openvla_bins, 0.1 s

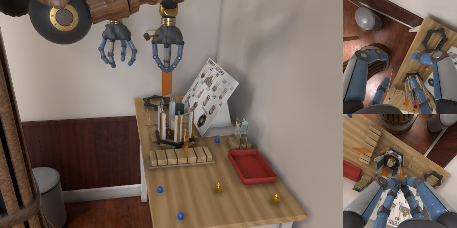R -18 -200 1254, -3 90 43, 8 -43 90, 3, tips 0 -10 179, 12 2 178, 1 13 178, -11 0 179. L -256 -256 1400, -2 90 44, 22 -42 88, 95, tips 0 58 179, 58 1 178, 0 -57 178, -57 0 179. Camera 694, 3 -90 -44

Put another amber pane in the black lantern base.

128 135 131 128 129 128 0 128 128 128 128 128 128 128 128 128 128 128 128 128 128 128 128 128 128 124 128 128 128 128 128 128 128 128 128 128 128 128
